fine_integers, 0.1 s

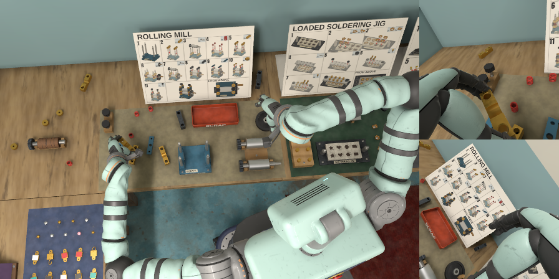R 404 -34 381, 0 0 -100, 100 0 0, 81, tips 13 -10 103, 18 89 104, 3 90 105. L 573 379 119, 21 -42 -88, -90 -44 0, 66, tips 13 -1 105, 17 -79 105, 3 -80 105. Base. Camera 97 266 1364, 30 -12 -95, -37 -93 1
40441,-3439,38116,-22219,-22209,1,8060,1259,-1034,10330,1783,8897,10428,339,8961,10529,57285,37915,11922,23975,-14978,5950,6605,1286,-87,10459,1739,-7916,10548,341,-7988,10537,0,0,0

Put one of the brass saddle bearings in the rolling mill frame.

40399,-3456,38134,-22220,-22212,-10,8060,1258,-1031,10331,1784,8896,10429,337,8961,10529,55549,34620,13391,22372,-16679,5578,5161,1505,-3062,10162,1692,-5907,10548,359,-6992,10507,-1,1,0
